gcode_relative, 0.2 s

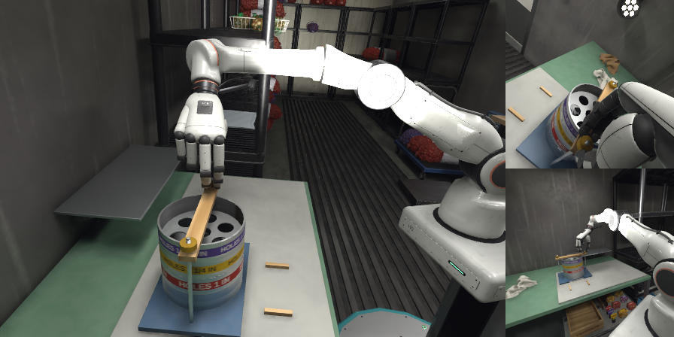R 739 -128 231, 0 1 -100, 17 99 1, 21, tips 21 44 177, 34 85 179, 9 87 179, -14 57 93, -30 55 84. Base. Camera 817 531 571, -23 -87 -43, -97 23 6

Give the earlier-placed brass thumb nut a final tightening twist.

G91 G1 X0.0 Y0.0 Z0.0 A0.0 B0.0 C-0.3 S3.8
M100 (thumb) 1.5 11.7 -3.8
M100 (index) -1.2 -5.2 -2.0
M100 (middle) -0.2 -4.8 -2.5
M100 (ring) 0.0 0.0 -2.0
M100 (little) 0.3 0.5 -2.0
